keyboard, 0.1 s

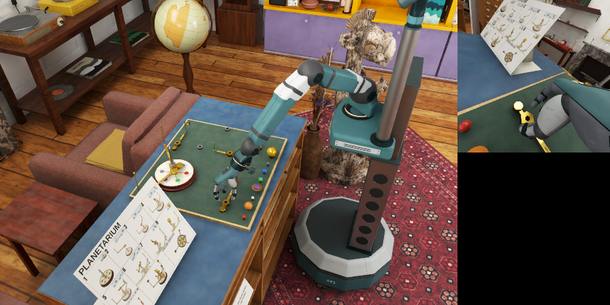R -62 1189 1076, 3 95 -31, -100 0 -10, 24, tips 15 19 125, 15 74 125, 7 43 74. Base. Camera 1241, -3 66 75, 100 4 0

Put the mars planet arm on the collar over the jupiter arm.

> f5 x7 thumb 0 3 0 index 0 -2 0
